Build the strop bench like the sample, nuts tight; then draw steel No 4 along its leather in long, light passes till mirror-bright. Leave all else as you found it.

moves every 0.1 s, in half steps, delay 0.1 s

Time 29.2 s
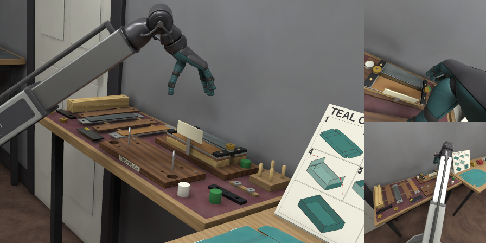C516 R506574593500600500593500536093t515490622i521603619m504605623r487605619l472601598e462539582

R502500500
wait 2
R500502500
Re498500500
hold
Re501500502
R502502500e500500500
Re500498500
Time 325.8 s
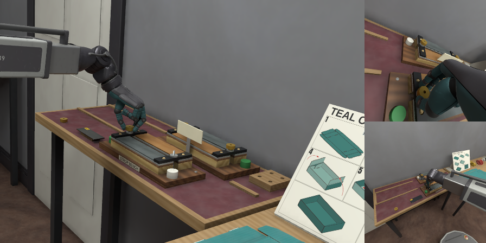C516 R463609608499600501599501486018t516531621i524563622m505565623r492528567l484531558e422556590

R503498497498612501500
R503498497498612501500
R501498496498612501500
R501498496498610501500t499515495i499494499m500491497r500501499
R501498496498578501500t499507498i499497500m500496499r500500499
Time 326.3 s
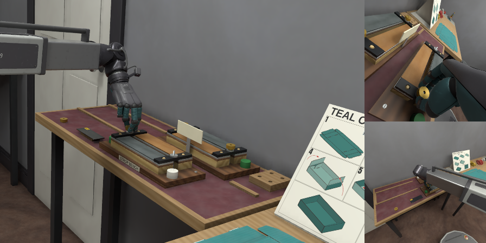C516 R464609608500600501538501408018t516530622i524562622m505564623r492528565l483531557e438556612

R499498498498532501500t501500500i500501500m500501500r500499500
R499500498500476502500t501500500i500501500r500499500
R500500498502424500500t501500500i500501500
R500500498502394500500t500499500m500501500
R499498498500386500500t499498500i500502500m500502500
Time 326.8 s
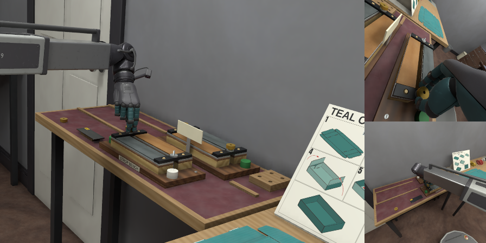C516 R463609608499600501547501412022t517528622i524564623m505565623r492527565l483531557e432556608

R498498500500386498500t499497499i500504499m500504500
R500500500500384498500t499497499
R500500498500384498500m500503500r500501501
R500498498502386499500i500502500r499501505l499501504
R500496498502388499500m501501500l499500506
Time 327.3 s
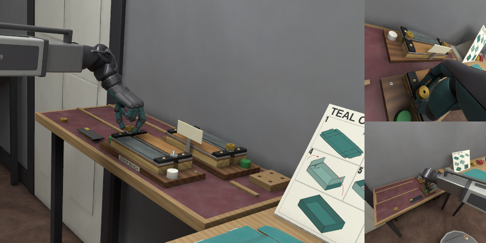C516 R463609608498600499600502496030t516524621i524568622m505570623r492528566l483531557e422556583

R500496498502388499500t500500501i499502501r499503507l499500510
R500498498502392499500r500501504l500500506
R503498497504396499500r500501503l500501504
R505498497504394499500r500501503l500501502
R505496497504390499500r500501503l500501502
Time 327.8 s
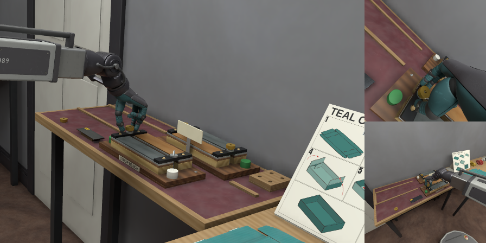C516 R462609608499600498558502581031t515524622i523570623m506570623r492530574l482532566e435556566

R505496497504388499500l500501502
R505498497504388499500r500501502l500500504
R504498499502386500500
R504498499502386500500
R505500497502386500500
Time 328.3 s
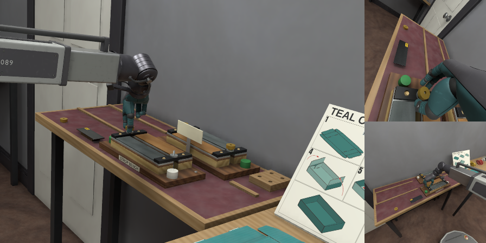C516 R463609608500600499460501592031t515524622i523570623m506571623r492531578l482532570e460556571

R505500497502386500500
R504500499500386500500
R504500499500386500500
R502500500500408502500t500504500i500496500m500497500
R502500500500452502500t500506500i500494500m500495500
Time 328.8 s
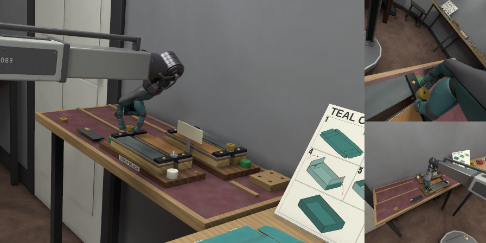C516 R463609607500600500401500513031t515524622i523570623m506570623r492531578l482532571e473556593

R502500499500484500500i500494500m500495500
Rt499501500i500495500m500495500
Rt500504498i500498499m500498499r500500499
Rt501511496i499496499m500496498r500499496l501500497
Rt502517494i499493498m500494497l502499496
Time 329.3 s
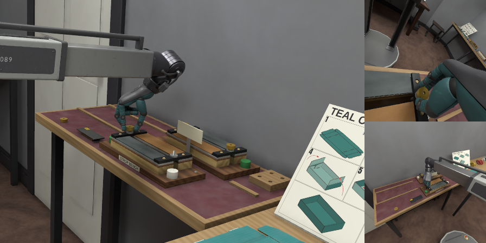C516 R463609608500600500400500500021t515529622i523564623m506566623r492531578l482532570e473557594

R500500498500520500500t502517494i499492498m499493497r500499496
R500500500500564500500t502516495m499492497r500499496l502499496
R498498500500598500500t501513496i499494499m500494498r500499496l501499496
R499498498500610500500t502515496i499493499m500493498r500499496l501499496
R500498500500612500500t502517495i499492498r500499496l501499496
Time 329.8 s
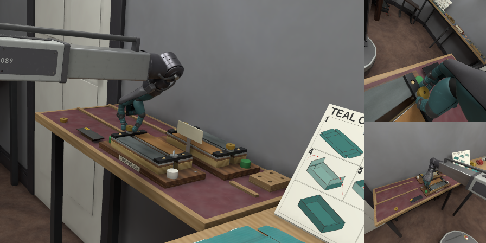C516 R463609608500600499418501558019t515530622i524563623m506565622r492530572l483530563e468556580

R500498500502614500500t503518494m500492497r500499496l501500497
R500500498502612499500i498492498r500499496l501500497
R500500498500612498500r500499496
R500498500500612498500
R500500500500612498500t502516494i498491498r500500496l500501499
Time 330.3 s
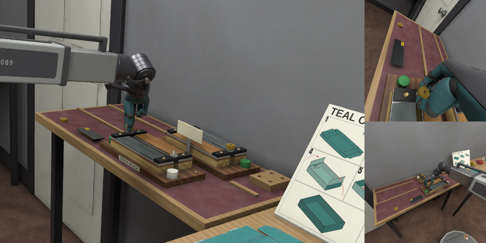C516 R463609608499600499509501600018t515531622i524563623m506565623r492528567l484530558e446556565

R500500500500610498500
R500498498500606498500
R502500499499602498500
R502500500499604498500i498490497r500500497l500501500
R502500499499608498500
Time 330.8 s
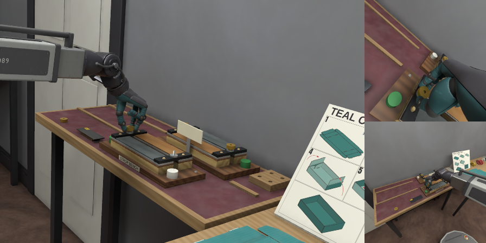C516 R463609608498600500588502548018t515531621i524564623m506566623r492528565l483531557e425556573

R502500499499610498500
R502498499497612497500
R502498499496612499500
R503500497498612500500
R503500497498612501500
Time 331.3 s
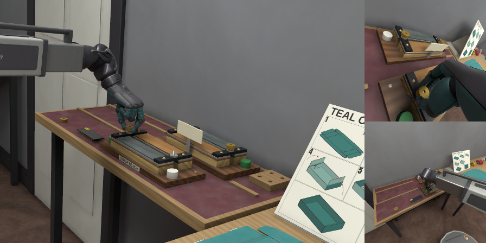C516 R463609608500600501586501449018t517531622i524564623m506565622r492528564l483532556e424556598

R503498497498612501500
R503498497498612501500
R501498496498600501500t499511496i499493498m500495498
R501498496498560501500t500503499i500498500m500499500r500500499
R501498496500510502500t501500500i500501500m500501500r500500501
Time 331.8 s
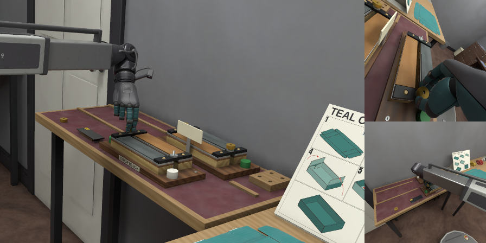C516 R463609608500600500515500401019t516530622i524563623m506565622r492528564l483532556e441557614

R500498498502454500500t501500500r499500500
R500500498502410500500i500502500m500501500r500500499
R500500500500390500500t500500499i500502500m500501500r500500499
R500500500500386500500t499497500i500504500m500504500r500500501
R500500498500386498500t499496500m500503500r500500501
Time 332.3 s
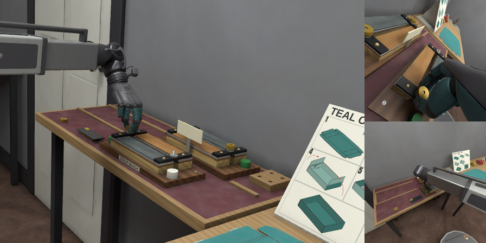C516 R463609608498600499578501437024t517527622i524567623m506567623r492528564l483532557e427556602

R500500498502386499500
R500498500502384499500t499499500i500502500m500501500r500500503l500500502
R500498500502386499500t499500500m500501500r499502506l499500505
R499498498502390499500m500501500r499502508l500500510
R500498498502392499500t499500500m500501500r499502509l499501507
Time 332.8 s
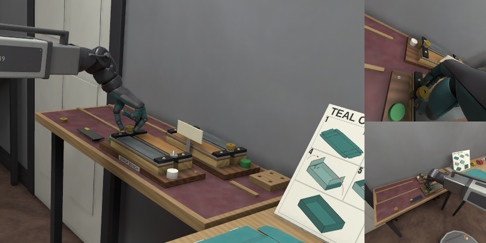C516 R463610608499600498594502534030t516525622i524570623m506570623r492530571l482531562e423556576

R503498497504392499500i500501500l500500506
R505498497504396499500l500500505
R505496497504394501500r500501502l500500504
R504498499502390500500
R504498499504388501500l500501502
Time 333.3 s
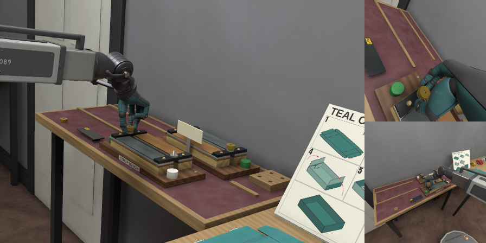C516 R463610608500600498523502597031t515525622i524571623m506570623r491531578l482532569e442556565

R504498499504388501500
R505498497502386500500
R505498497502386500500
R504498499501388502500
R504498499501386502500
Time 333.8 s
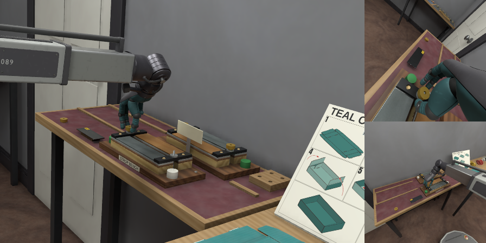C516 R463609608501600500428501569031t515525622i524571623m506570623r491532578l482532570e466556576

R504500499500386502500
R504500499500390502500i500501500
R502500500500424502500t500504500i500497500m500496500
Ri500494500
R500500498500530500500t500504500i500491500m500496500
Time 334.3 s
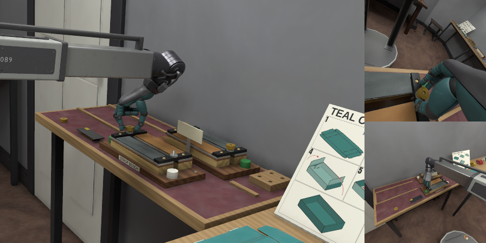C516 R463609608500600500400500501026t515527622i524568623m506568623r491532578l482532570e473557594

R500500498500580500500t500499500i500496500m500496500
R500498498500606500500i500497500m500496500
R500498500500614500500t500505499i499498500m500498500r500499499
R500500500500614500500t501513497i499495499m500495498r500499496l501499497
R502500499502612499500t502519494i498492498m500492496
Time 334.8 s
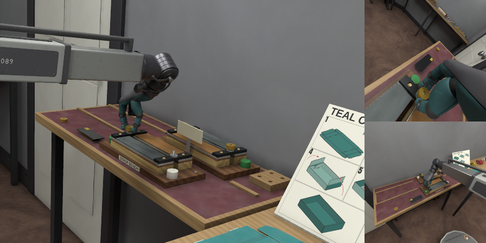C516 R463609608500600498438501579021t515528622i524563623m506565623r491531578l482532570e464556574

R502500499502614499500r500499496l502499496
R502498499502614499500t502517495i499491498m499490497r500499496l502500496
R502498499500614498500t502516495m499490497r500499496l502500496
R502498499501612496500r500499496l501499496
R504498499501608496500r500499496l500499496
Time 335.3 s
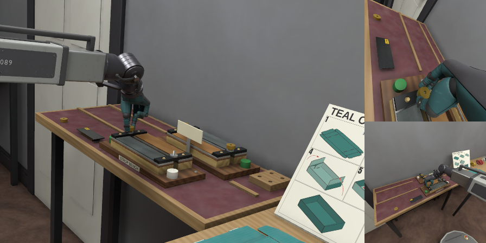C516 R463609608499600499546502589017t515531621i524562623m506566623r492530572l484530562e438556565

R504498499500604498500
R502500499500604498500m499489496r500499496l500500497
R502500499499606498500r500499496
R503500497499608498500
R503498497499610498500r500500496l501501498
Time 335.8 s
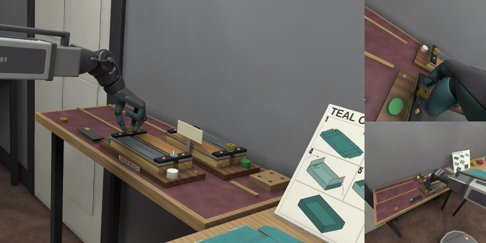C516 R463609608498600500598502521017t516531622i525562623m506565623r492528567l483530558e423556579

R503498497499612498500
R503500497496614499500
R503500497496612501500
R501498496498612501500t500516494m500491496r500500497
R501500496498612500500
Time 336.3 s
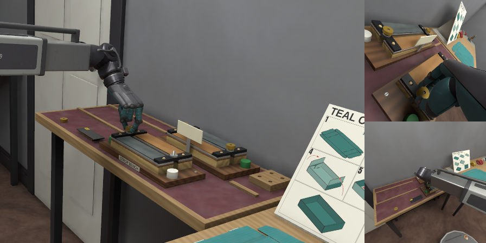C516 R463609608500600501568501427017t516531622i525562623m505564623r492528565l484531556e429556605

R501500496498612501500
R499498496498586501500t500509497i499496499m500496498r500500499l500500501
R499498496500542502500t501500500i500501500m500500501r500500501l500500501
R499498498500512502500t501500500m500501500
Rt501500500i500501500m500501500
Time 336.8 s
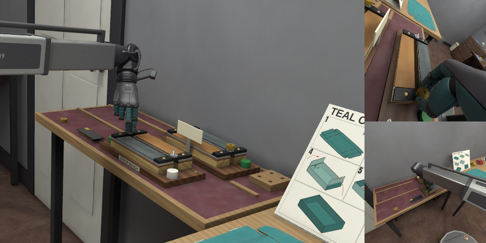C516 R463609608500600500513500401021t517528622i525563623m506565623r492528565l483531556e442556614

Rt500500499i500501500
Ri500501500m500502500
Rt499496500i500505500m500505500
Rt498494500i499510500m500505500r500500503l499501504
R502500499500470500500t498495500i499507500r499502506l499500506
R502500499502426500500t499499500i499503499r499502508l499500510
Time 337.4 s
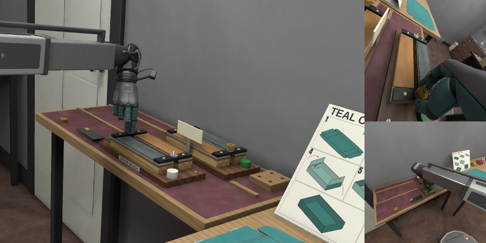C516 R463609608499600500522500402033t515523622i524571623m506570623r492529568l482531560e440557614

R500500498502398500500m501500500l500500506
R500498498500388498500t500502500i500499500r500500505
R500498500500386498500r500501503l500501504
R500500500500386498500r500501503
R500500498502386499500l500501504
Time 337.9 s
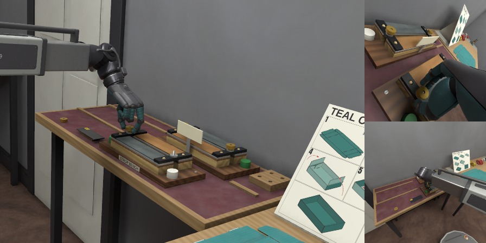C516 R463610608499600499594501465031t515524622i524571623m507570623r492531577l482532568e423556594

R500498498502388499500
R500498498502390499500
R500498498502390500500l500500501
R500498498502394500500
R503498497504396499500
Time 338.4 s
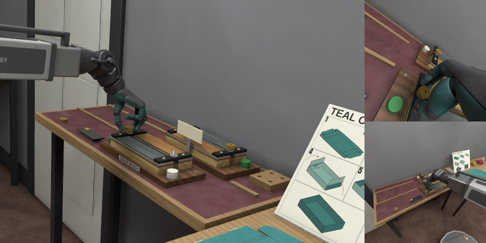C516 R462610608499600498579502561031t515524622i524571623m507570623r491531578l482532570e427556571

R505498497504396501500
R505498497504392501500
R502498499504390501500
R502498499502388500500
R504498499501386502500
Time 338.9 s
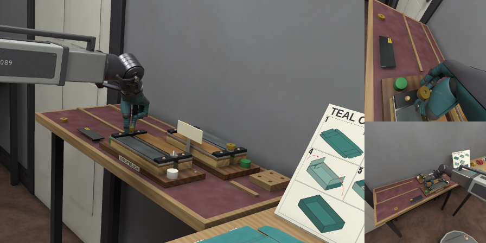C516 R462610608501600499492502600031t515524622i524571623m507570623r492531578l482532570e449556565

R504498499501386502500
R505498497501388502500
R504498499500388502500
R504498499500386502500
R504498499499388504500
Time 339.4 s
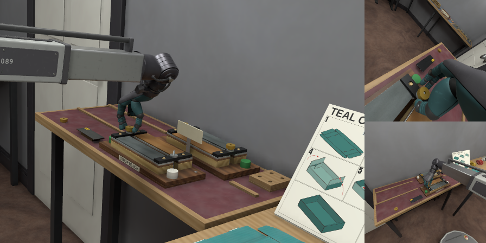C516 R463609608501600500410501543031t515524622i524571623m507570623r492531578l482532570e470556583

R502498499499404504500t500502500i500496500m500497500
R502498499498446501500t500504500i500494500m500495500
R500498498498500500500t500504500i500494500m500495500
R500500498500558500500t500504500i500495499m500495500
R500500498500596500500t500504500m500496500
